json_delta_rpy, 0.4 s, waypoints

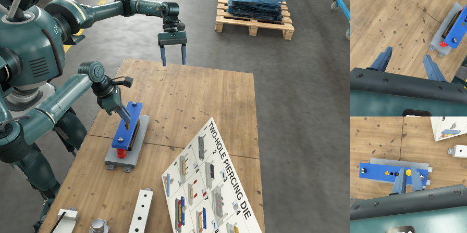R 451 -52 187, 39 24 -89, 52 -85 0, 13. L 482 303 212, 32 -44 -84, -81 -58 0, 72. Base. Camera 876 -784 925, -24 71 -66, 93 37 6

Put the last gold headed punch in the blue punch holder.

{"right": {"position": {"x": -26.7, "y": 42.7, "z": -19.9}, "rotation": {"roll": 0.2, "pitch": -0.1, "yaw": 1.8}, "grip": 0.00}, "left": {"position": {"x": 0.1, "y": -0.3, "z": -0.4}, "rotation": {"roll": -0.3, "pitch": 0.1, "yaw": -0.3}}, "base": {"forward": -0.7, "left": 0.0, "turn_left": 0.0}}
